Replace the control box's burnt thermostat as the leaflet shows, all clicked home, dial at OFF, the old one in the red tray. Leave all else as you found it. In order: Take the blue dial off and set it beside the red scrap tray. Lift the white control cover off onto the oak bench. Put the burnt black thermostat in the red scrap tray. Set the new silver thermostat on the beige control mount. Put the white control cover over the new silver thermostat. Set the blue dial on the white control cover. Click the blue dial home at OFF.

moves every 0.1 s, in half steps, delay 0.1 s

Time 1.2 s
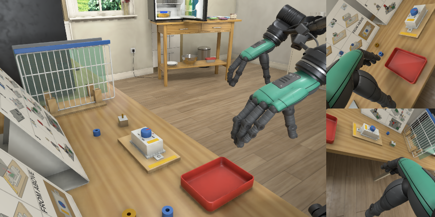C524 R570559439499600500400499495096t515488623i521606624m504606625r487607622l472604602e645528509 L552562357500600501600500505096t515512623i521394624m504394625r487393622l472396602e630563316

hold
B501498504
B504492515
B508483530
B513474544
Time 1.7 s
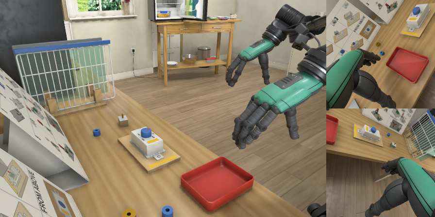C524 R568559437499600501400499492096t515488623i521606624m504606625r487607622l472604602e642528509 L552562355500600501600500507096t515512623i521394624m504394625r487393622l472396602e631563317

B516468556
R496502504 B519463566
B522459573
B523457576
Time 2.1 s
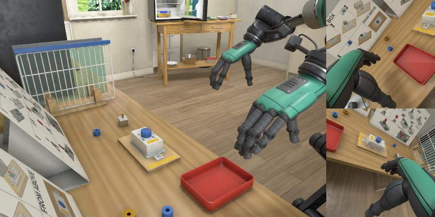C524 R553559433499600500403499476096t515488623i521606624m504606625r487607622l472604602e617528515 L551562349500600500597500524096t515512623i521394624m504394625r487393622l472396602e635563323

L498500500 B523458576
B522460573
B520463567
B517468558
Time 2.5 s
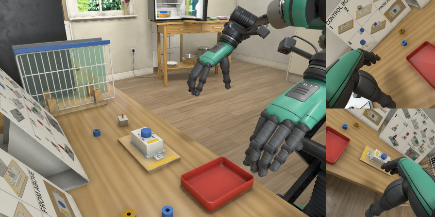C524 R535559423499600500410499455096t515488623i521606624m504606625r487607622l472604602e579528516 L550562341500600500590500544096t515512623i521394624m504394625r487393622l472396602e639563333

B513474546
B509482532
B504490517
hold
